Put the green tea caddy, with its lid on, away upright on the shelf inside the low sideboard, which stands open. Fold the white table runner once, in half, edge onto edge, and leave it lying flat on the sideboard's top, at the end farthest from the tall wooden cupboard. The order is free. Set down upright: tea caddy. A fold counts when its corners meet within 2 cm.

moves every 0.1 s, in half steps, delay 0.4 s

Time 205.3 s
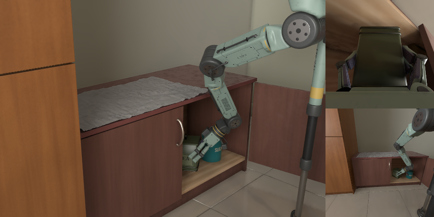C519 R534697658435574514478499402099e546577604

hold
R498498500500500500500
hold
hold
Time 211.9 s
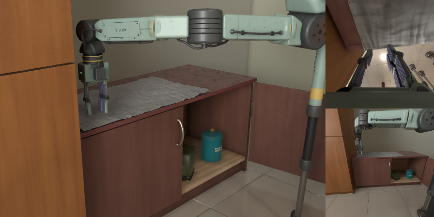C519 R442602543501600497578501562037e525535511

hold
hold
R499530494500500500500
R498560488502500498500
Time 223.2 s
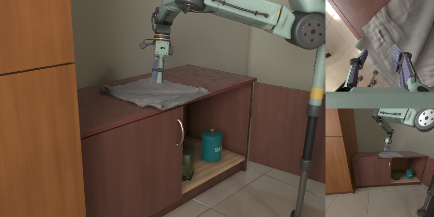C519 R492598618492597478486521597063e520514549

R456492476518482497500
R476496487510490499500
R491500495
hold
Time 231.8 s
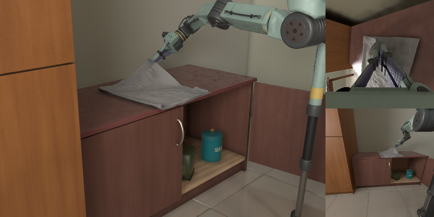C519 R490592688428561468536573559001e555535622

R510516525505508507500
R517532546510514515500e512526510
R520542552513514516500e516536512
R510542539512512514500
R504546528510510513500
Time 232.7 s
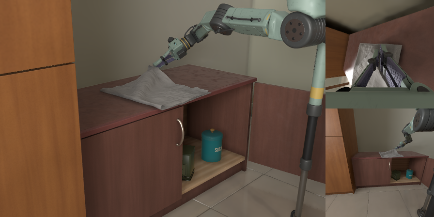C519 R493601698419555481534571562002e558541624

R499516504
R499506504
hold
hold
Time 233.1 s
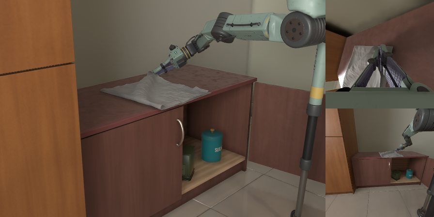C519 R492610700415551486531570564002e559549625

hold
hold
hold
hold
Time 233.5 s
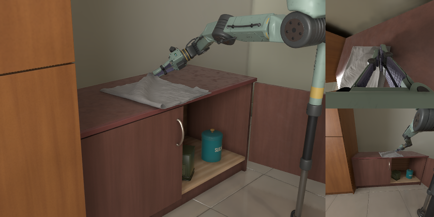C519 R492611701415550487531570564002e560551625

hold
R497500505
R493500509500500502512
R495500509
hold
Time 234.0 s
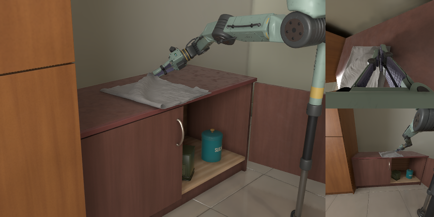C519 R492611701415550487532570564002e560551625

hold
R504498499500500498516
R525484502501500492500
R545470502504500485523
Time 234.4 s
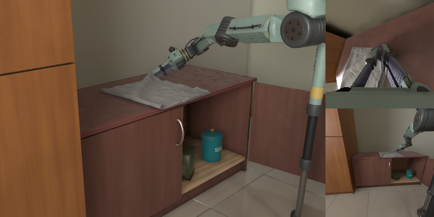C519 R491611702414550487531570564010e563553626

R547468489507502477500
R536476470510502470500
R524480458511502466500
R518484455511502466500
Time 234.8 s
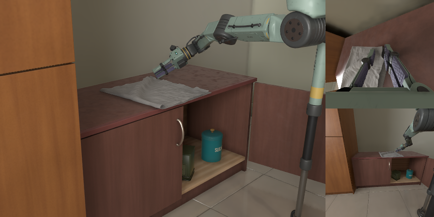C519 R494609703416553488534569564028e562551626

R513486452511502464500
R513486452511504464500
R513486452513504464500
R513486454513502464500
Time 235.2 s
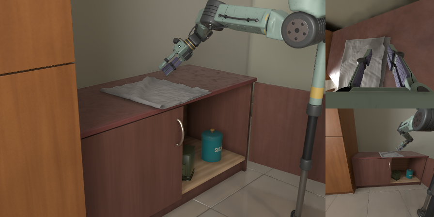C519 R502604697428570494548555568040e547536616

R513488454511502464500
R513486454511504464500
R515486453513504464500
R515486451513502464500
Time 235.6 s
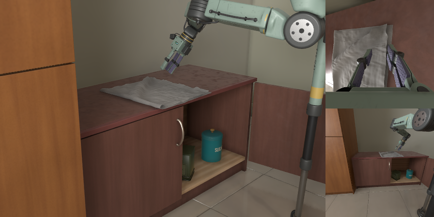C519 R505601687448585503561536571040e533529600

R514488456511502466500
R512488460510504470500
R508492475507502479500
R504496485
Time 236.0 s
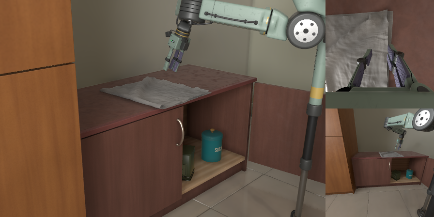C519 R508598677470595512569513571040e524527583

R501500496499500496500
hold
hold
hold
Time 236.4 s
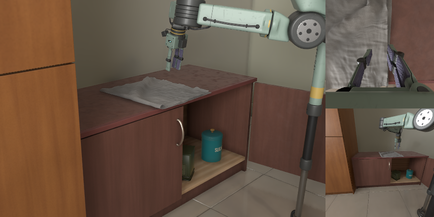C519 R510596670488598518571496570040e520530569

R482504527
R461508554
R453510568498502498500
R453508566
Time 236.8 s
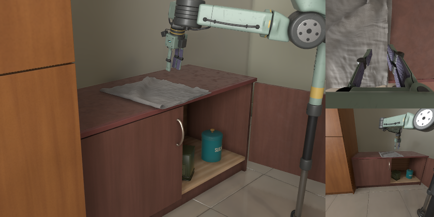C519 R510596670489598518571495570040e519530569

R453506566498500500500
R453508566498500500500
R455506563
R460506556500500500500
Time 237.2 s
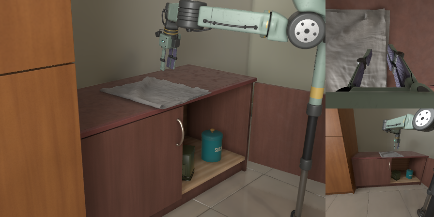C519 R502597680490598517572495570040e522532579

R473504538
R485502520
hold
hold
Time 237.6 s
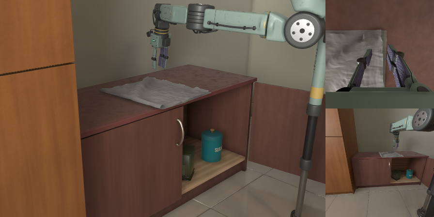C519 R493599693491598515572496570040e531536598

hold
hold
R473518498508500503500
R447536494515498506500
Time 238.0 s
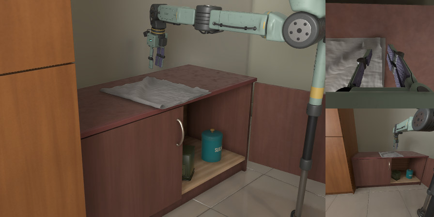C519 R490599697491598515572496570040e540538609

R436544489519498507500
R444540492517498508500
R459536494513500506500
R477534497507500503500
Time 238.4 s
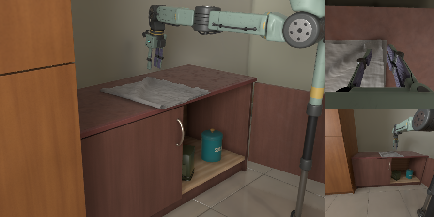C519 R487601696489598519571494570040e538539607

R492530497
R498528500
R500518502
hold
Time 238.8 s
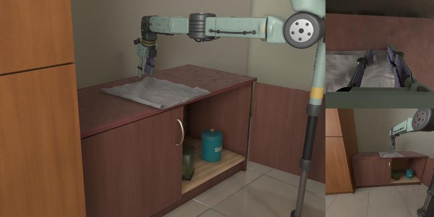C519 R477610695485595529571490569040e534544601

R500506500
hold
hold
R505506503500500500500
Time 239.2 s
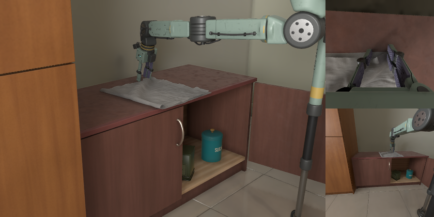C519 R476614695485594529571490569040e534547602

R507506505498500502514
R507506507
R507506507
R505506505500500500500
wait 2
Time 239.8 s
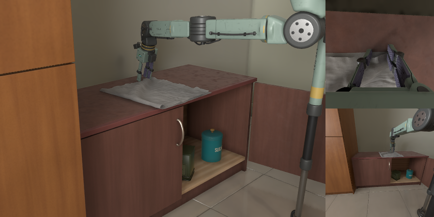C519 R476614695484594528571491570040e535547602

R502500500
R504484499498500498500
R510462499496500499500
R528448498491500495500
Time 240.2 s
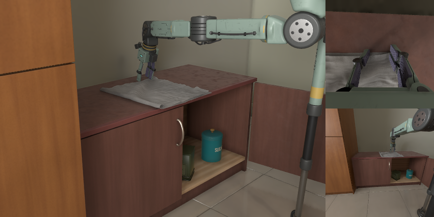C519 R477614696483594528571492569053e535547603

R546450493485500492500
R558454494480502489500
R554458494480502491500
R536472497487500494500
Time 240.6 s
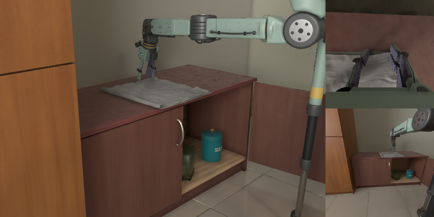C519 R478611696484595527571493570054e535545603

hold
hold
hold
R496510486507500505536
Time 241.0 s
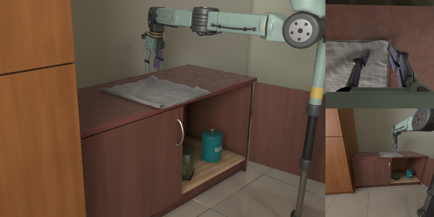C519 R488601695490598516572496570054e537539606

R492522471514500512500
R490530461518500514500
R492536461520500513500
R492544461520498513500
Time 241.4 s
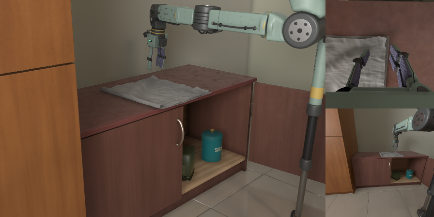C519 R490600695491599513571497570054e538538607

R496550472513500508500
R497548492
R487534508500500502500
R481518519
